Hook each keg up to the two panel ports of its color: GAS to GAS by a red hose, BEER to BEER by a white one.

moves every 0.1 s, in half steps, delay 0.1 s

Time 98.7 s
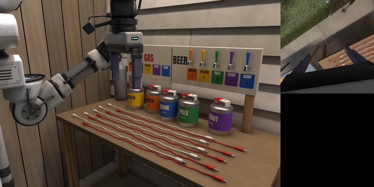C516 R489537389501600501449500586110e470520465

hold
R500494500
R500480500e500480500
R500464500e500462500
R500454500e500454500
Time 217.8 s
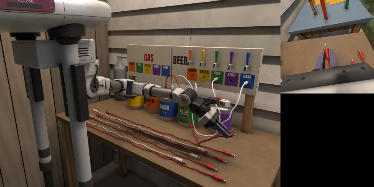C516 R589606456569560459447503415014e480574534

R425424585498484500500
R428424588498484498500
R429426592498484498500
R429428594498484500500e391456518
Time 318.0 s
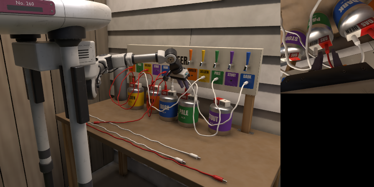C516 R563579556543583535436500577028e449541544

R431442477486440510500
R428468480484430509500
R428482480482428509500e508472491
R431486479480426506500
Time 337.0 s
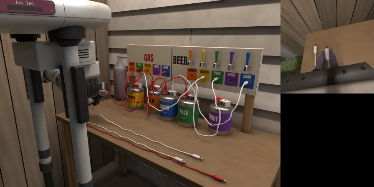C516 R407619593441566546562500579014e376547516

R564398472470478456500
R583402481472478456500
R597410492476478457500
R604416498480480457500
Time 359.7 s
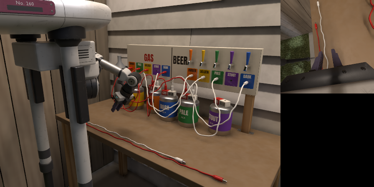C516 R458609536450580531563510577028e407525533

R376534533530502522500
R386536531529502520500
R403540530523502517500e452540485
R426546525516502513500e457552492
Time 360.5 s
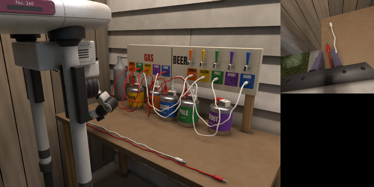C516 R420627547436556552563500577028e391534527

hold
hold
hold
hold
hold
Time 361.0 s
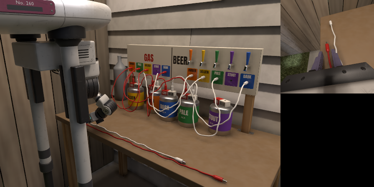C516 R420630548436556552563500577028e391536528

R486508511
R471516523e475508483
R465522526e466520477
R471522523500502500500e469520480
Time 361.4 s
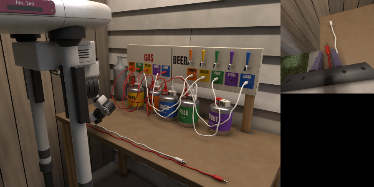C516 R416632551436556552563500578028e389537526

R478524518e485514491
R483524513
R493516507
hold
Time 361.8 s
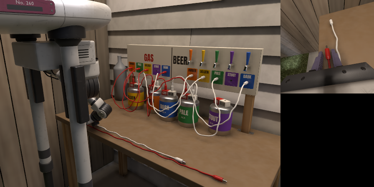C516 R412637554436556553564500577027e385540524

R497506504500500500473
hold
hold
hold
hold
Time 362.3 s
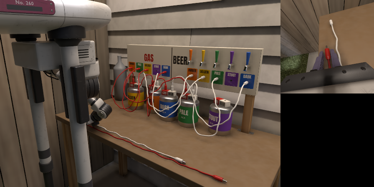C516 R412636554436555553564500577016e385541524

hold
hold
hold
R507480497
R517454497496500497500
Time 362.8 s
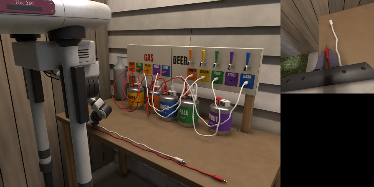C516 R412636554436555554564500577012e385541524

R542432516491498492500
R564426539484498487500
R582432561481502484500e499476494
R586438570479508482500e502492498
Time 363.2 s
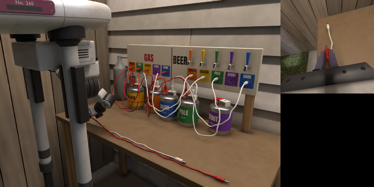C516 R419624558439562549563501577014e386531522

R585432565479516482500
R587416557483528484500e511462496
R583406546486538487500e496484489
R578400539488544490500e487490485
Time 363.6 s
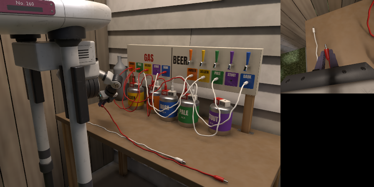C516 R438609571452575545572504569014e388527522

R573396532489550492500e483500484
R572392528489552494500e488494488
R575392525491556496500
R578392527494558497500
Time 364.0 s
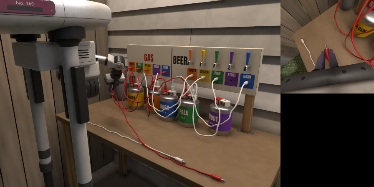C516 R453587578474582551592504540014e385525519

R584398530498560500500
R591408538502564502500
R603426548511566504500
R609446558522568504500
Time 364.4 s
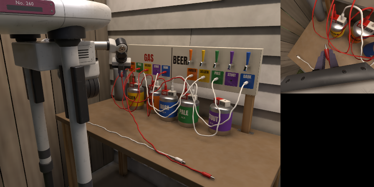C516 R471566585498583556600505497014e389520520

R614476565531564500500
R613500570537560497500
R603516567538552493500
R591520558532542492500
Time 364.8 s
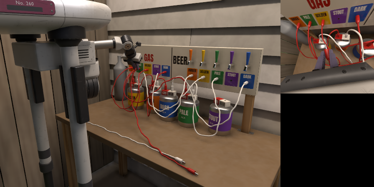C516 R495559598525571566588511454014e396526528

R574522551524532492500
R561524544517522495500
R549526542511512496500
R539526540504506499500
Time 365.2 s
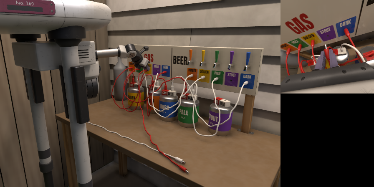C516 R511562609545557569575517436014e402536534

R530520532
R520516522
R510508512
hold
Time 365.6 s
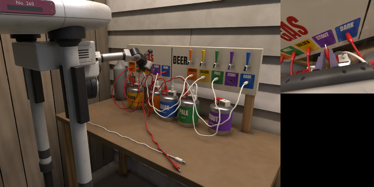C516 R518567616548556568574517435014e409540538

R500500500
hold
hold
hold
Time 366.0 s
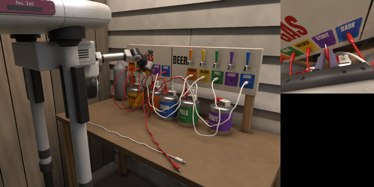C516 R518567616547555568574518435014e410540538

hold
hold
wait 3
R502502502493498507500
R503502505483496515500
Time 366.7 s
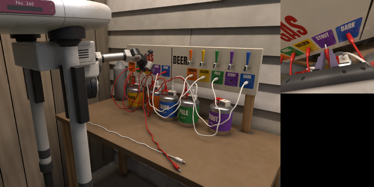C516 R518567616547555568574517435014e410540538

R507502505475494522500
R507504503473494525500
R506504501473496523500
R504502501478496520500
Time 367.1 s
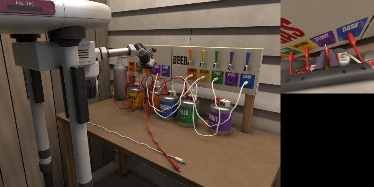C516 R519568617536571560574518435014e419534540

R502502500483496515500
R502500500488498510500
R502500500495498505500
hold
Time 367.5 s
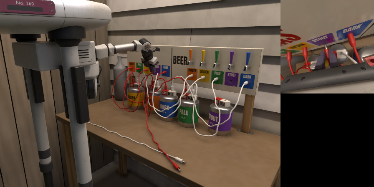C516 R520569618526582550573517434014e429531541

R500500500
hold
hold
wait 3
R501500506
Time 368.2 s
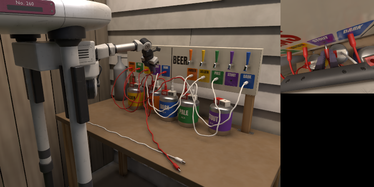C516 R520569618525583550573518434014e430531541

R504502511
R508502512
R510500510
R510498510
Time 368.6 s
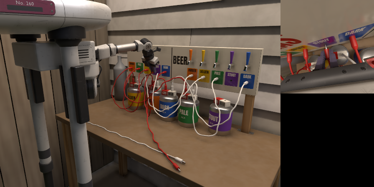C516 R521569620525583550573518434014e431531542

R508500510
R508500510
R508500510
hold
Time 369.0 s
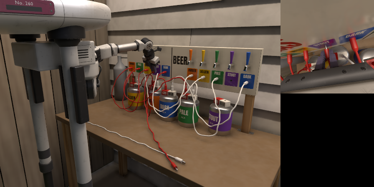C516 R522569620524583549573518434014e434531542

hold
hold
hold
hold
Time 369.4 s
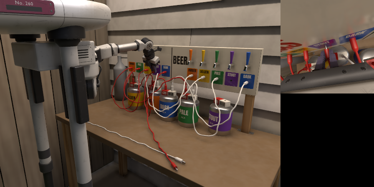C516 R522569621524584549573518434014e434531542

R505498505502500498508
R502496502
R503494505507502493500
R503494505512504488500
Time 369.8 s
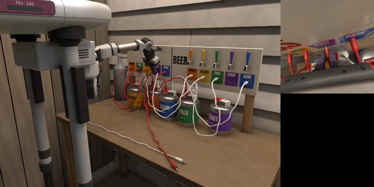C516 R522569621524583549573518434014e434531542

R505494507518504483500
R507494507522504482500
R506494509527504479508
R506496509529506477500
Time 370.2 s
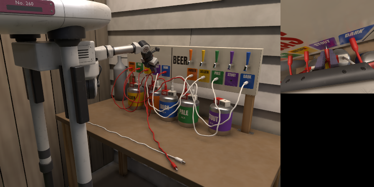C516 R522568621534574558573518434016e427533542

R504498509527506477500
R503500507525506478500
R503500505517502485500e474516495
R501500504507500493500
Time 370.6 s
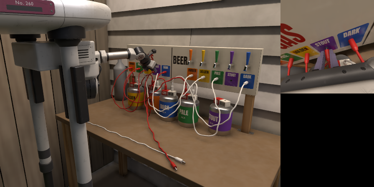C516 R523567621547557568573518434016e417538540

hold
hold
R502498502500500500505
R502494502
R504494503502500498500
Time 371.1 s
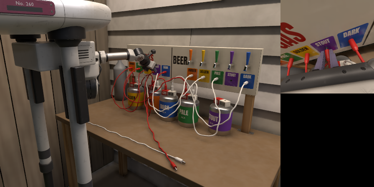C516 R523567621547556568574517435015e416538540

R505494505
R507494507
R508494510
hold
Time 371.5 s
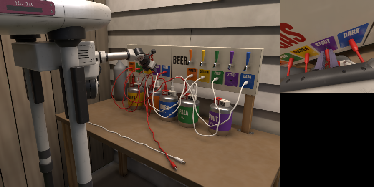C516 R523567621547556568574517435015e416538540

hold
hold
hold
hold
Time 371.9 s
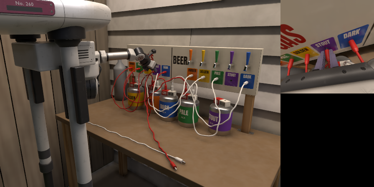C516 R523567621547556568574517435015e416538540

hold
R505498507502500498490
R507498507
R512498512
R519498520505502497500
R523500527507502495500
R525500531507502493500
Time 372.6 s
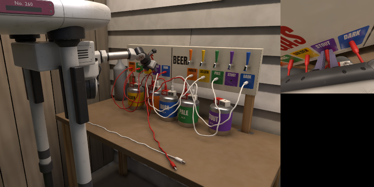C516 R524567622547556568573517434014e418538540

R521502527
R520502524
R513502517507500497500
R506500509505500497500
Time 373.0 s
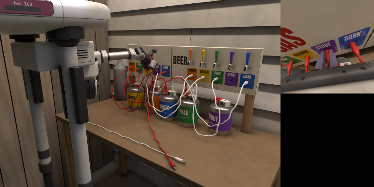C516 R525567623547556568573517434014e419539541

R501500504
R498500500502500498500
R498500498
hold
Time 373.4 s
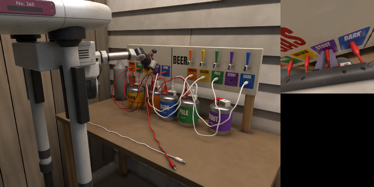C516 R525567623548555568574518435014e418538541

hold
R498500498500500500514
hold
hold
hold
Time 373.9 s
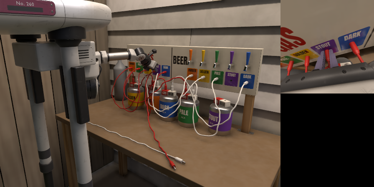C516 R525567623548555569574518435020e417539541

hold
hold
R494492491
R483476474
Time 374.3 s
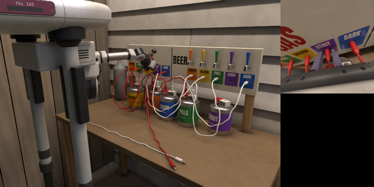C516 R524567622548555569574518435028e417539540

R471460448500504500500
R464450420498512500500
R465456398498522498500
R472470381498532498500e415484453
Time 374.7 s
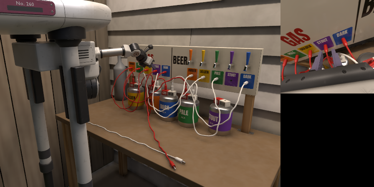C516 R518558609551555566570517431028e408534536

R484490369496542499500
R500508364496550499500
R510522363494554497500
R514530362494558497500
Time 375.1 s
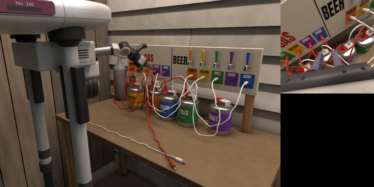C516 R515557582569555546546516413028e392534527

R517534361494560499500
R519536359494562499500
R519538361494562499500
R519540361494562501500
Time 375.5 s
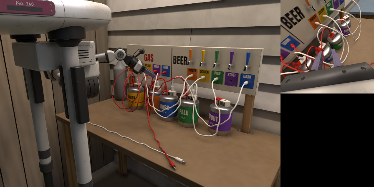C516 R518564553582556512506512401028e385547524

R519542361494564501500
R519542361494564501500
R516544363494562501500
R514548362493560503500
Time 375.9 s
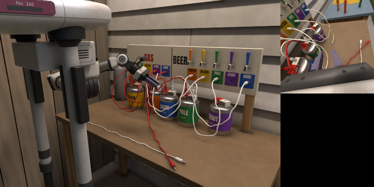C516 R522572525579556474463509408028e389562527

R513550366493558503500
R513552370495558503500
R510556376497556504500
R509562380497552504500
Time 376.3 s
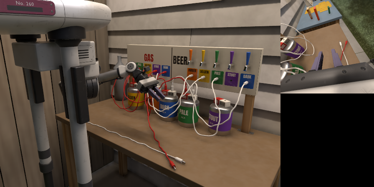C516 R524583497559556442428505431028e401573533

R510572386497548506500
R508582396497542504500
R509590408497534504500
R509596422500526502500
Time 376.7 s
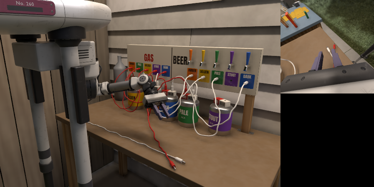C516 R526598474536556425409501458028e417581537

R509596434502520502500
R509590445502514502500
R508578457500510502500
R506566469
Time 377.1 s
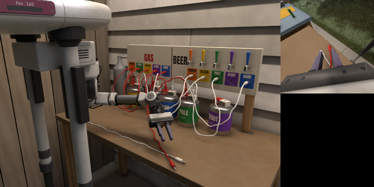C516 R528618460524556421404500471028e428590536

R504552478
R503538484502500500500
R502524492
R500510498
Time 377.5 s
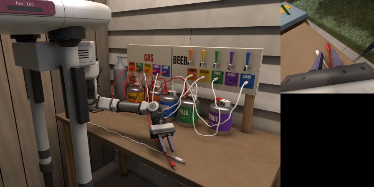C516 R529628456523556420404500472028e431595534

hold
R500500500
hold
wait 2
R506508481500502500500
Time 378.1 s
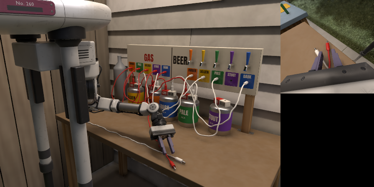C516 R529628455523556420404500472028e431595534

R509516461500504500500
R509520455500504500500
R508522461500504500500
R506524469
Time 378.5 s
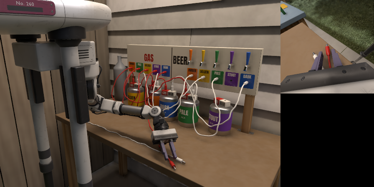C516 R530631448521556420403500475028e436597534

R506524479
R502516488
hold
hold
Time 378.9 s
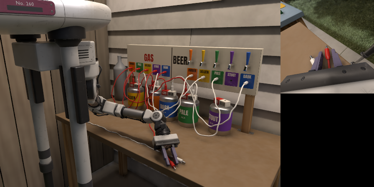C516 R531635445520556420403500475028e439599533

R500504498500500500472
hold
hold
hold
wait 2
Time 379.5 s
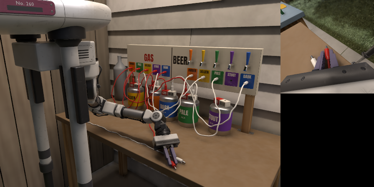C516 R532635445521556420403501475015e439599532

hold
hold
R495478507502502502500
R493448517504504503500
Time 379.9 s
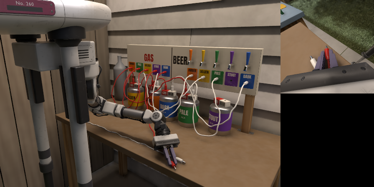C516 R531635445521556420403500475014e439600532

R490416533514510503500e514440531
R483398544526518503500e533408541
R486390554540528504500e556378545
R492392562548534505500
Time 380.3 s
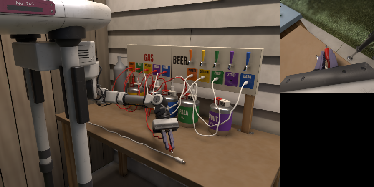C516 R528617452512567427401501484014e442587538

R517398570550534504500
R541404573549530499500
R561410575545526497500
R571416575544522494500
